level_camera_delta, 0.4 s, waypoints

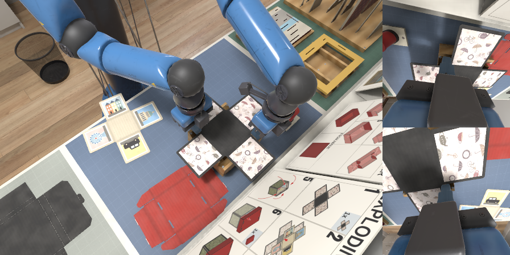R 7 613 306, 9 100 0, -75 7 -65, 0. L 178 611 287, -10 100 1, -76 -7 -65, 0. Base. Camera 694, -1 89 45, 100 1 0

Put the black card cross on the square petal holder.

R502502499500500500500 L498503501500499498500 B500500500
